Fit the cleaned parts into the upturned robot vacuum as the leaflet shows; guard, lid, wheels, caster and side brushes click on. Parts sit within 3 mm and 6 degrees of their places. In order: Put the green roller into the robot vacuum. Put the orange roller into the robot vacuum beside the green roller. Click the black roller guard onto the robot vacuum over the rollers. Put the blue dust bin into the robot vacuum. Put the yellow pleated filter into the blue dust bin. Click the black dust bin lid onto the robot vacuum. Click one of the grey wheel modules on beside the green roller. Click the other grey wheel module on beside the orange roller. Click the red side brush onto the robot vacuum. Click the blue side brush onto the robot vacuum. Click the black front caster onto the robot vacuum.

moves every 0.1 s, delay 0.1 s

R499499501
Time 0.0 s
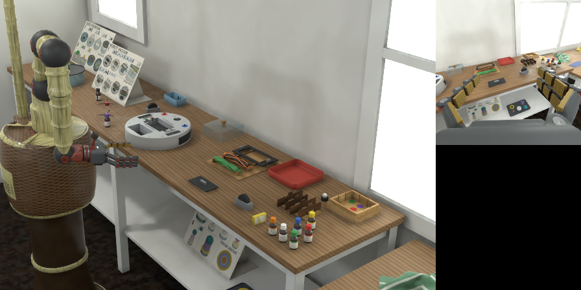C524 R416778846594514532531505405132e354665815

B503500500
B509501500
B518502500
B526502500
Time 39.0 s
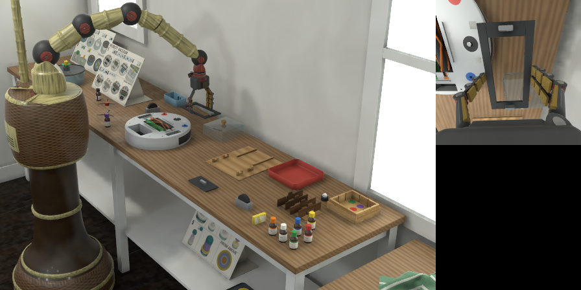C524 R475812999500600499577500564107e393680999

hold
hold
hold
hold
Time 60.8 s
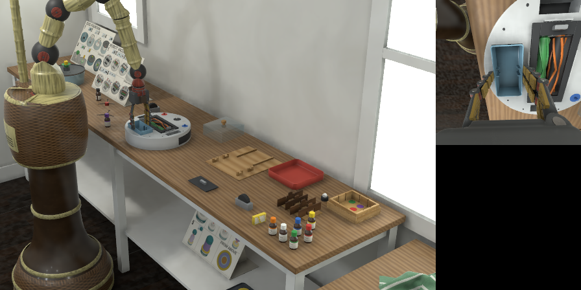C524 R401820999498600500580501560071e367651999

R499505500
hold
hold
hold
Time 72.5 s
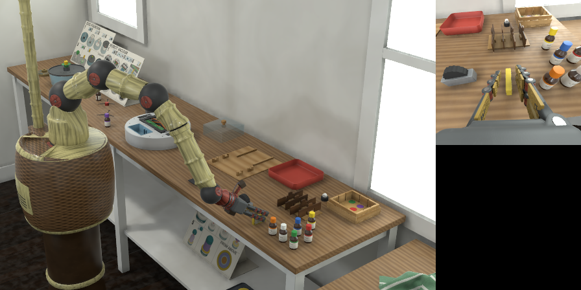C524 R541833818569557544554500416037e439706813

hold
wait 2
R499497501
R499496501500500499463
hold
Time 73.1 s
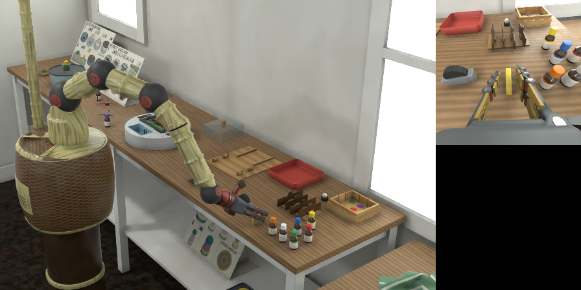C524 R541832818569557544554500416037e439706813

hold
hold
R499498500
hold
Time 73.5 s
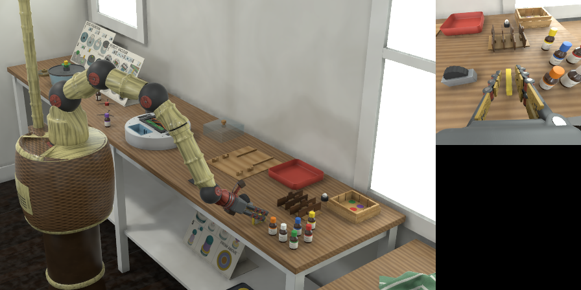C524 R541832818569557544554500416023e439706813

hold
hold
hold
hold
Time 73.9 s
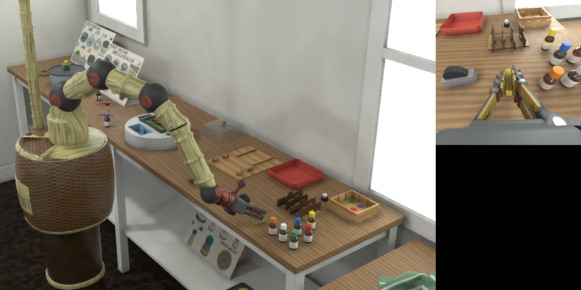C524 R541832818569557544554500416013e439706813

hold
hold
R499493500
R498488501
R496482503500498500500
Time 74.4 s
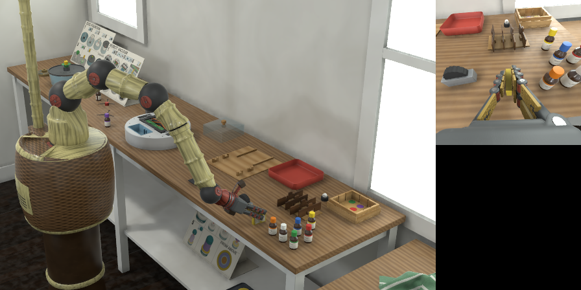C524 R541831818569557544554500416013e438704814

R493479507500495500500
R491477512500490500500
R487478518500485501500
R484480521500482500500
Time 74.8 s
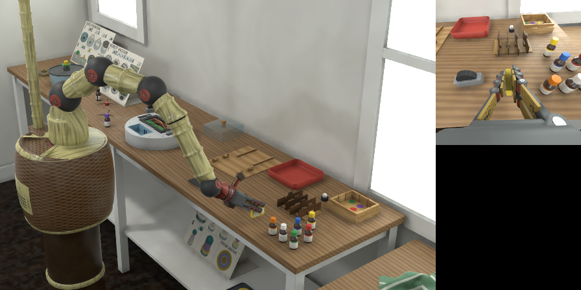C524 R538823822564557551562500422013e437697814

R482482523500481500500
R481483524500480500500
R481483525500479500500
R481483525501479501500
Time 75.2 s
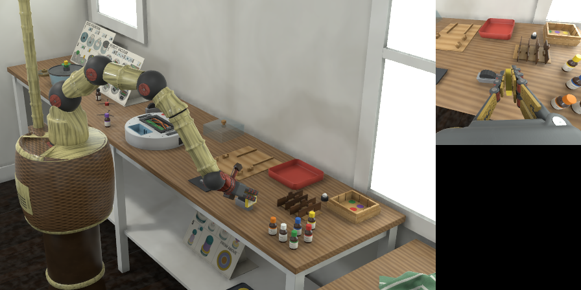C524 R531816832548558566581499441013e438693815

R482484524501480501500
R482485524500480500500
R481487524500480500500
R481489523501480500500
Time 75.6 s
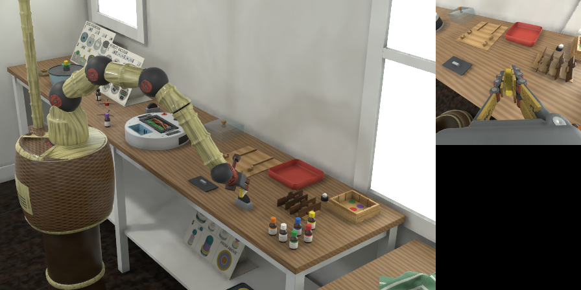C524 R524810842527558577594499467013e440691817

R481492523501479500500
R481495523500479500500
R482497523500480500500
R482498523500480501500
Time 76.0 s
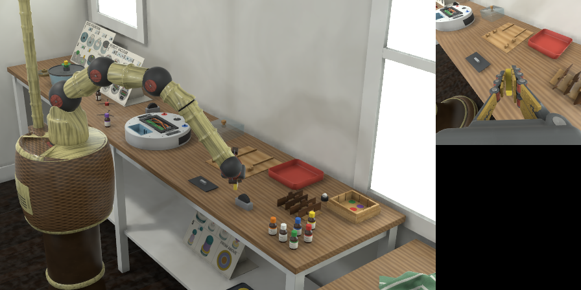C524 R516807851503558582600499497013e443694822

R482498523500480501500
R482498523500480500500
R481498522500481500500
R482498521500481500500
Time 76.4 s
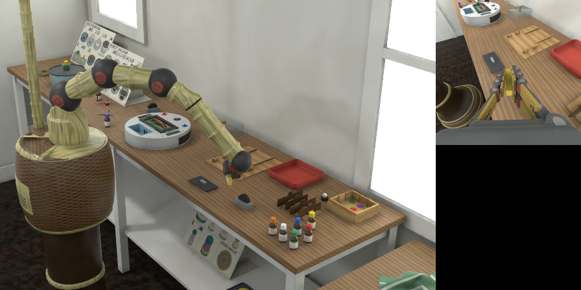C524 R508807862476558578596500529013e448697829

R482497522500480500500
R482498522500480500500
R482498521500480500500
R482498521500481500500
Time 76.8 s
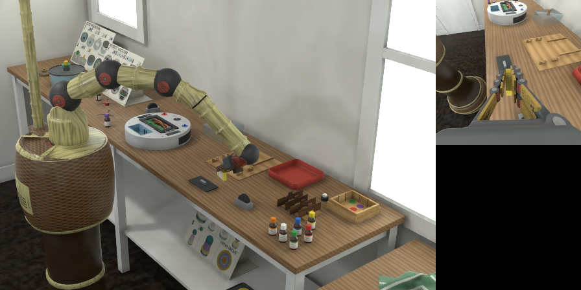C524 R501807871455558568583500556013e451700839

R483498521500481501500
R483498521500481501500
R483498521500480500500
R483498521500480500500
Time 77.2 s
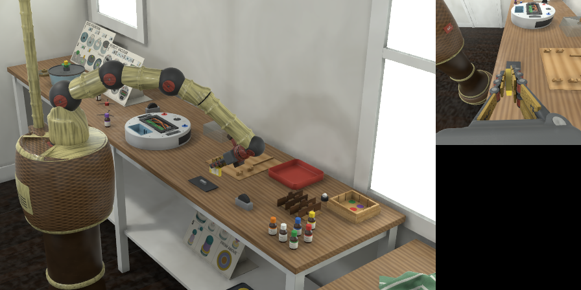C524 R495807879439558554567500574013e454703850

R482498521500481500500
R483498520500481499500
R483497519500481499500
R484498519499481498500
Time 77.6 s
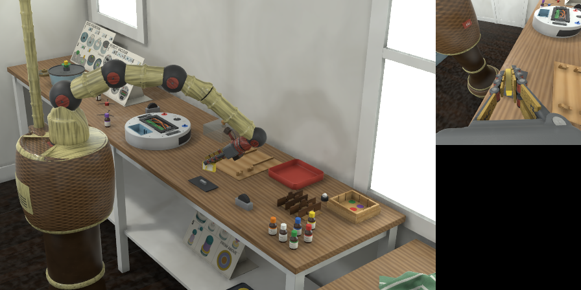C524 R487807888425558532539500592013e454703862

R484498520499480498500
R484498520499480498500
R483498520499481498500
R484498520500481498500
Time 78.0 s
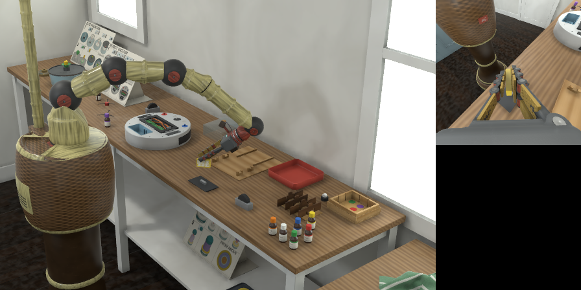C524 R482807896421561511515500599013e452701876

R484498519500481499500
R484498519500481499500
R484498519500481499500
R485498520500480500500
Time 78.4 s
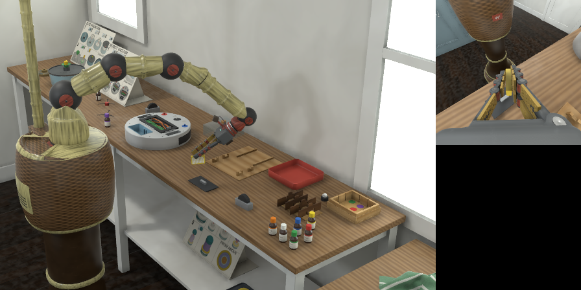C524 R475807904422562489486500599013e448698889

R485498520499480500500
R485498520499481500500
R484498519500481501500
R484498518500481501500
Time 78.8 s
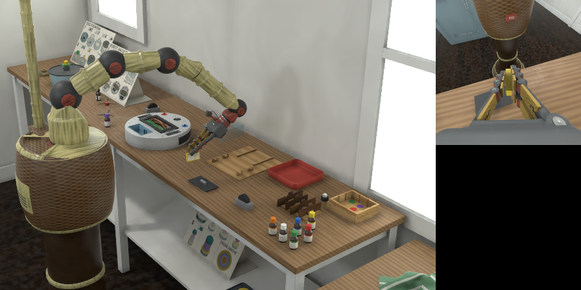C524 R469807912429562466458500591013e443697903

R485499519499481501500
R486498519499481501500
R485499519499481502500
R486498518499481502500
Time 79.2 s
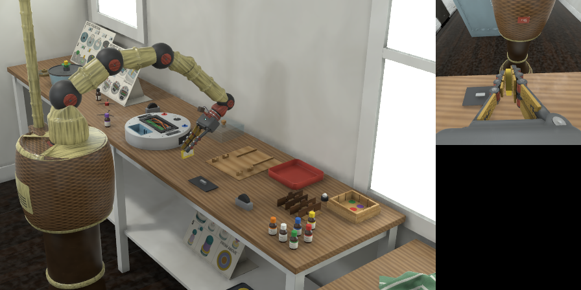C524 R462807922442560444431500572013e435697916

R486499518498481501500
R486498518499481500500
R486498518499481500500
R487498518500481500500
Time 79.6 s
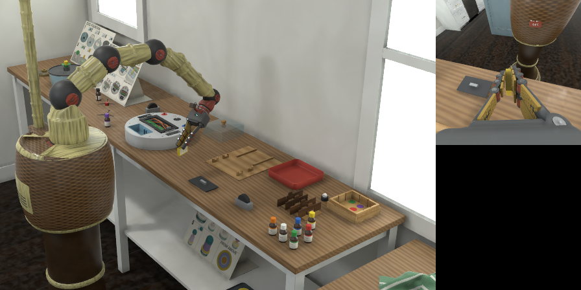C524 R457807929457558430415500553013e426695927

R487499517500480501500
R487497518500480500500
R486498518500481500500
R486498518500481500500
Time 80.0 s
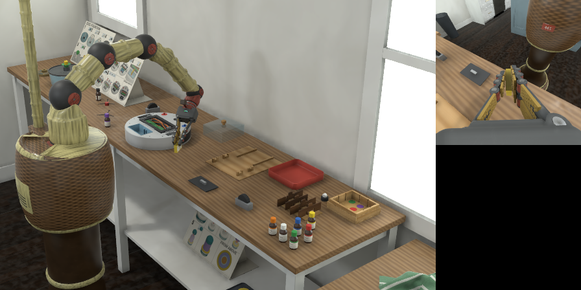C524 R452807937479557421403500526013e415692936

R487498518500481500500
R487497519500481500500
R487498519500481500500
R487498519501481500500
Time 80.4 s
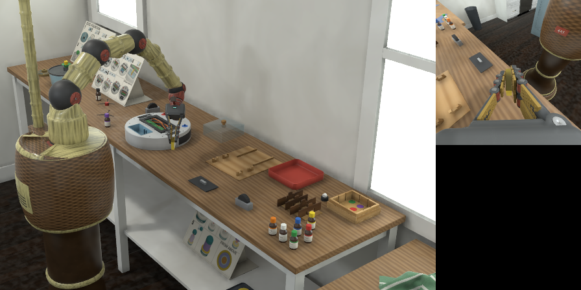C524 R446807946502557418400500497013e403689943

R487498518501481500500
R487498519500480500500
R486498519500480500500
R486498519500481500500
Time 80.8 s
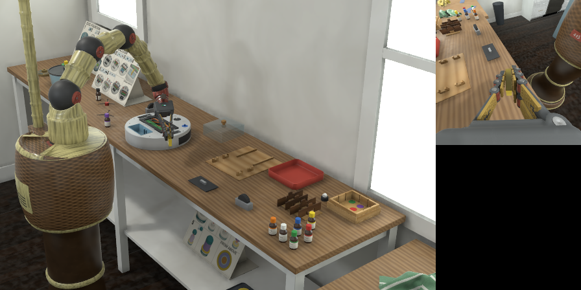C524 R440807954526557422405500468013e390685948

R487498518500481500500
R487499519501481500500
R487499520501481500500
R486498519500481500500
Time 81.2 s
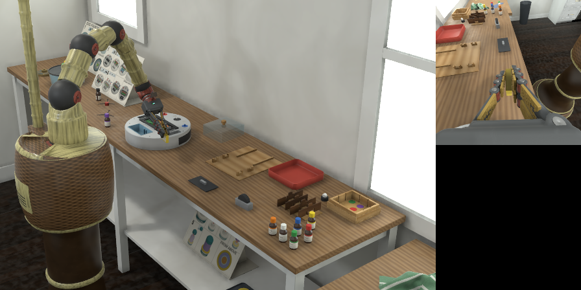C524 R434807964549557434420500440013e379682950

R487498518500482500500
R491498511500488500500
R497499503
hold
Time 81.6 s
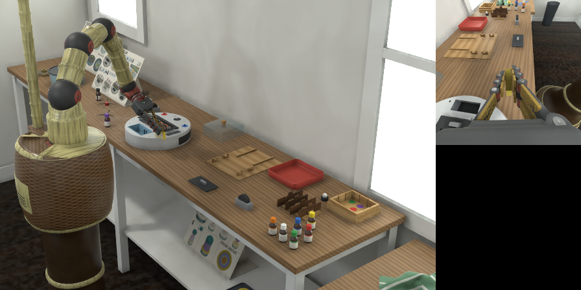C524 R430807970561557444432500426013e373680951

hold
hold
hold
R499497497
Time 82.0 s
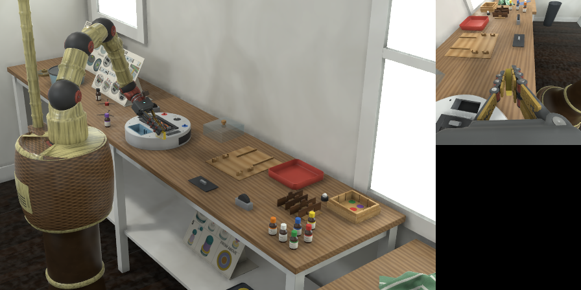C524 R430807970560557444432500427013e373680951

R500498496
R501498497
hold
hold
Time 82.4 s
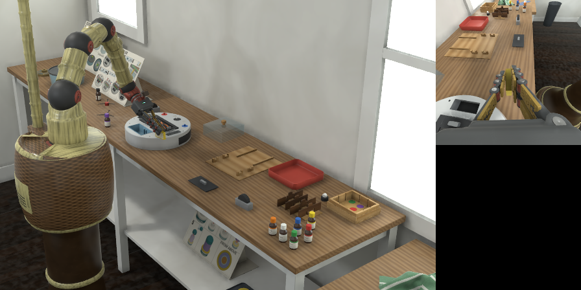C524 R430807969560557444432500427013e373680951

hold
R493498507501492500500
R488499516501484500500
R484498520500480499500
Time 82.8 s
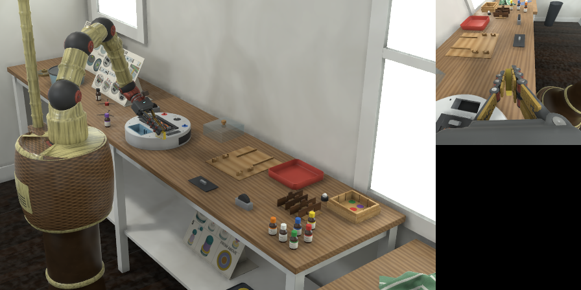C524 R429807972564557449438500422013e369678950

R484499520500480500500
R486499521500480500500
R487499520500481500500
R486499520500481500500
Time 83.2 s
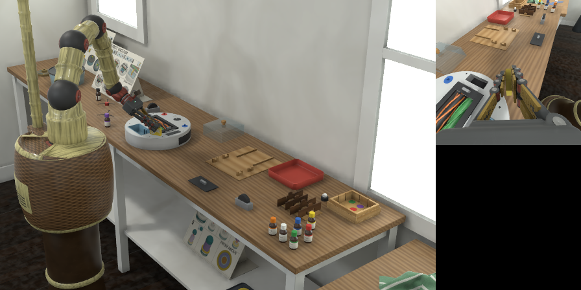C524 R423807981577557470463500407013e361676950

R485499521501481500500
R485499521501480500500
R485499520500480501500
R485499520500480501500
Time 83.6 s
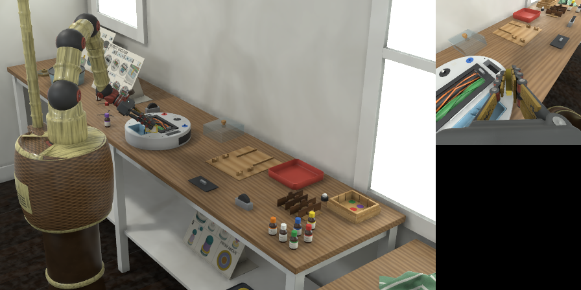C524 R416808991582557493492500400013e355674948

R485499520500481500500
R485499521500481500500
R485499521500480500500
R485499520501480500500
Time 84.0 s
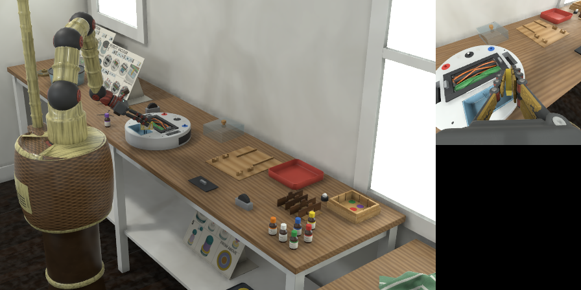C524 R410808999580557516520499402013e352672945

R485499520501480500500
R485500521500481500500
R485500520500482500500
R487503516500484501500
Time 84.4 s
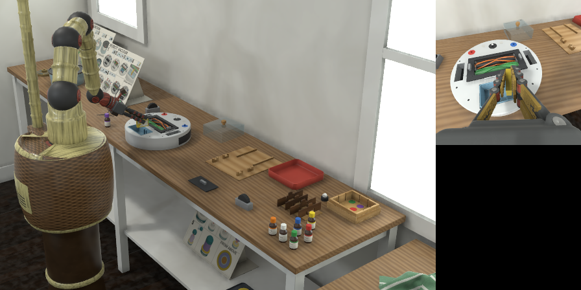C524 R403809999573557538547499412013e351672943

R491505511501488501500
R496504506501493500500
R499503502
R500501500500499500500
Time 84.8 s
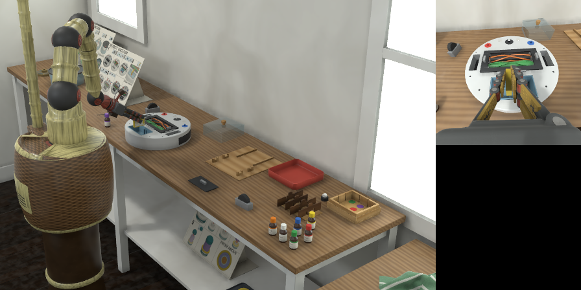C524 R400812999566557549560500420013e352674943

hold
hold
hold
hold
hold
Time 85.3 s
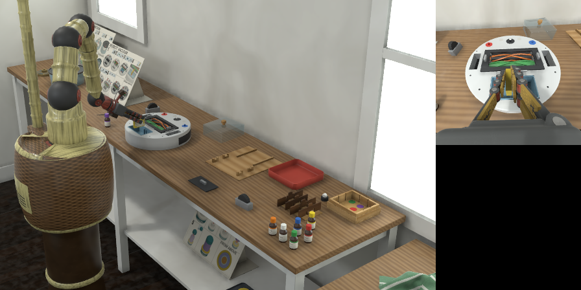C524 R400812999566557549560500420013e352674943

R501498499
hold
hold
hold
R500499495
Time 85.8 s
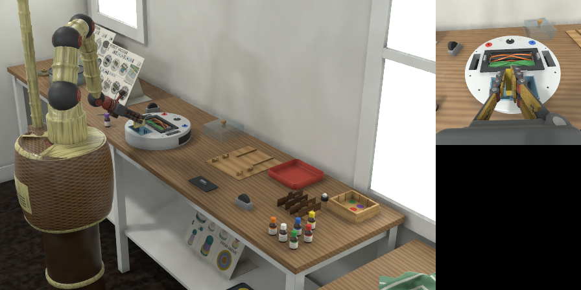C524 R400812999566557549560500420013e353674943

R501499492
R502499491
R502500492
R501505495
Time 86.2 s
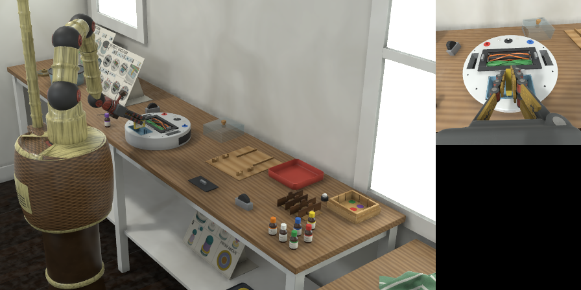C524 R401813999566557549560500420013e353674942

R500509497
R500511499
R499510499
R499507498500499500500
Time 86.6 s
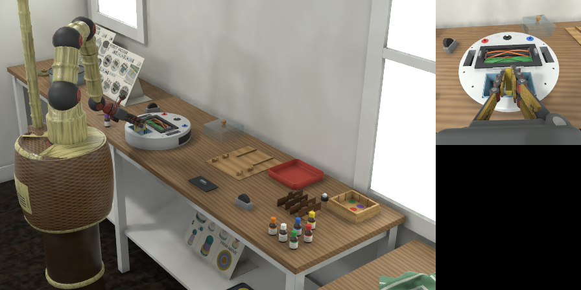C524 R401818999566557549560499420013e353678944

R499503498
R500502498
R500502498
hold
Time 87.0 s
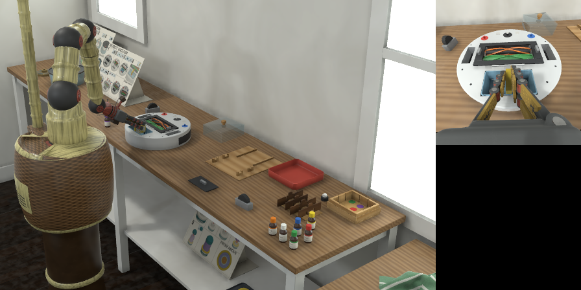C524 R401820999565557549561499420013e354680945

hold
hold
R500501499
R500504499
R500507499
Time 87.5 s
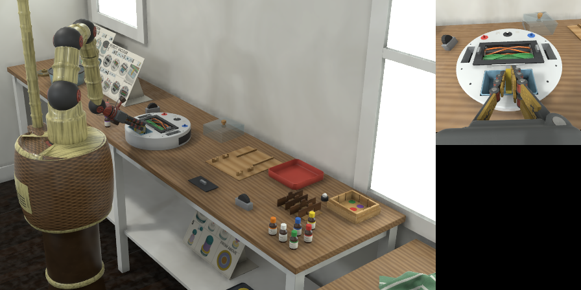C524 R401821999565557549561499420013e354681945

R500507499
R500505499
R500503498
hold
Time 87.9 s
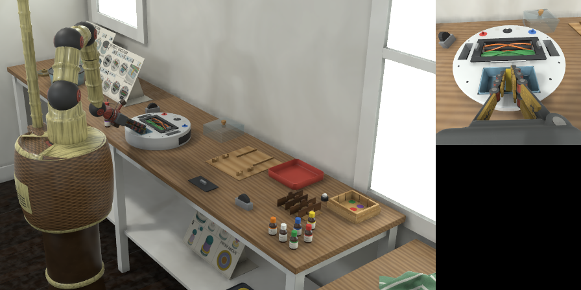C524 R401824999565557549561499420013e354684946

hold
hold
R500498499500500500510
R500498499500500500508
hold
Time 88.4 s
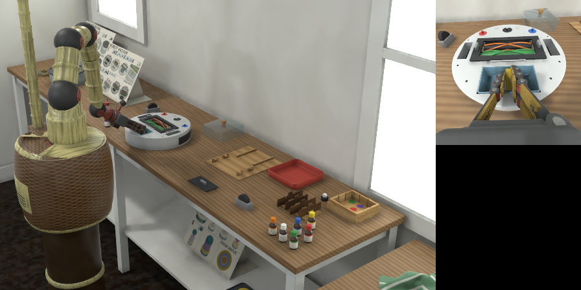C524 R401825999565558549561499420013e354684946

hold
hold
hold
hold
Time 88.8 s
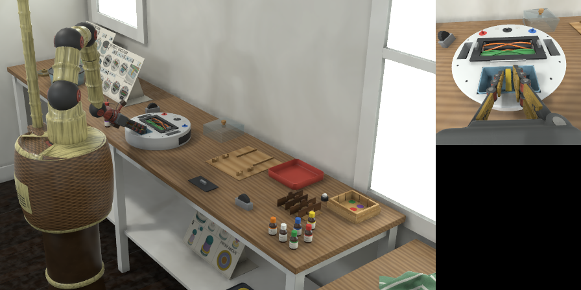C524 R401825999565558549561499420021e354684946

hold
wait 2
R499496499
R499492499
R500485499
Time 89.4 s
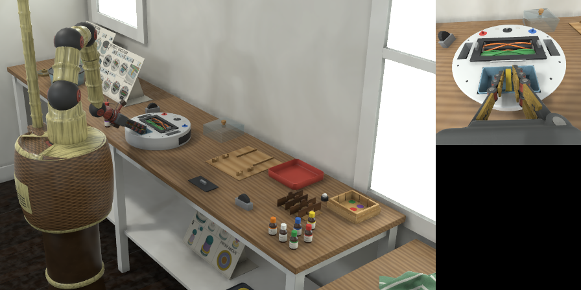C524 R401823999565557549561499421021e354683946

R501479498
R503475494500502500500
R506474489499503501513
R512477481498506504500
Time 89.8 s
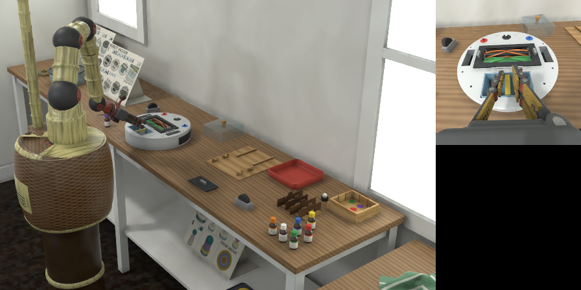C524 R403813999566559547558499419021e354675942

R520482472497510506500
R527488463496513507500
R530492457495515508500
R531494454495516509500
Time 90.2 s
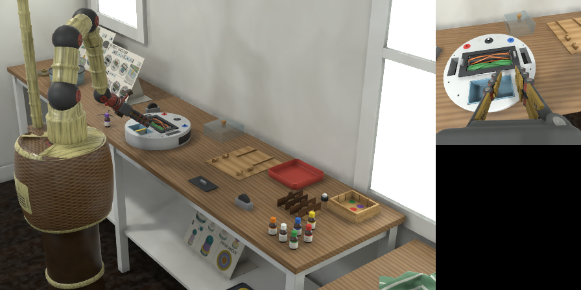C524 R413809996566567533544500410034e361664936

R531494454496516510500
R531496454496516510500
R531496455497517510500
R531498455498517510500
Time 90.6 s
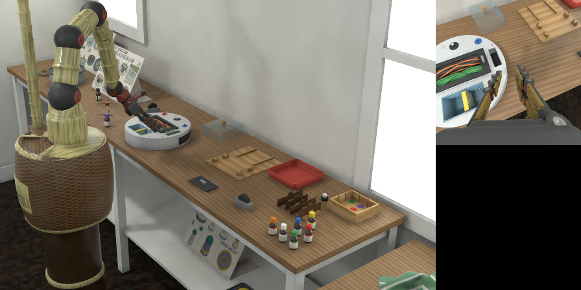C524 R428807975560579512519500402034e371656929

R530499456498517509500
R530500456499517509500
R529500457500516510500
R529501456500516510500
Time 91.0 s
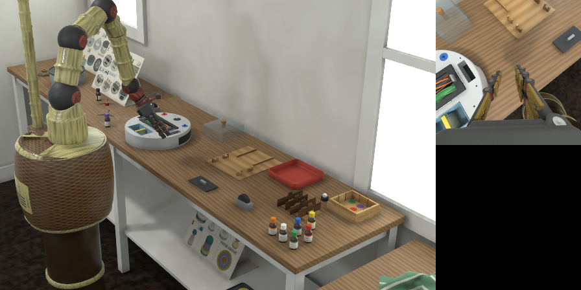C524 R439808959550587500498501400034e384651923

R529502457500517509500
R529504458501517509500
R528505458502516509500
R528505458502516509500
